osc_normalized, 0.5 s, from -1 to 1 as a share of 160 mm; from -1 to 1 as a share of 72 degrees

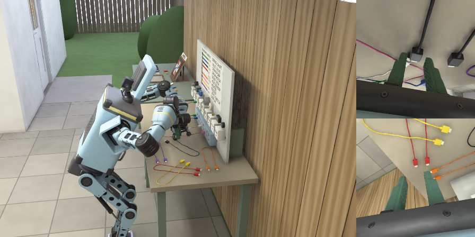R 405 -322 252, 20 -6 -98, 30 95 1, 30. L 448 96 32, -20 47 -86, -92 -40 0, 30. Base. Camera 134 -2100 1160, 14 90 -41, 99 -15 0

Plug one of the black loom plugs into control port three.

[0.000, 0.000, 0.000, 0.000, 0.000, 0.000, 0.46, -0.002, 0.006, -0.054, 0.000, 0.000, 0.000, 1.00, 0.000, 0.000, 0.000]
